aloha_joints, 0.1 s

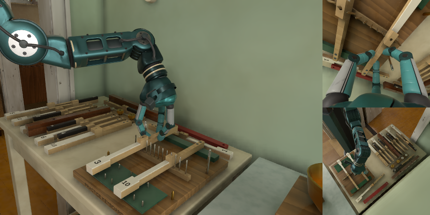R joints 60 36 61 -36 -80 -110, 290 -488 66, 3 -2 -100, 61 79 0, 25, tips 0 -12 154, 22 13 153, -22 13 153. Torso joints 767. Base. Camera -321 -524 358, 94 5 -33, 7 -100 6
[1.047, 0.629, 1.064, -0.632, -1.398, -1.929, 0.17, 0.000, -0.012, 0.154, 0.022, 0.013, 0.153, -0.022, 0.013, 0.153, 0.767, 0.000, 0.000, 0.000]

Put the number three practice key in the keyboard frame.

[1.043, 0.649, 1.001, -0.646, -1.380, -1.911, 0.07, 0.000, 0.005, 0.145, 0.019, 0.011, 0.152, -0.019, 0.011, 0.153, 0.767, 0.000, 0.000, 0.000]
